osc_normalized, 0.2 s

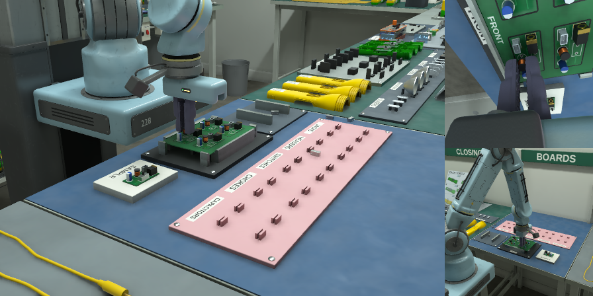R 367 -154 44, 0 0 -100, 100 -1 0, 7. Base. Camera 841 -764 319, -50 78 -38, 84 54 0

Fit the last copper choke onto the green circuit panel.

[-0.001, 0.000, -0.013, 0.000, 0.000, 0.014, 0.99, 0.000, 0.000, 0.000]
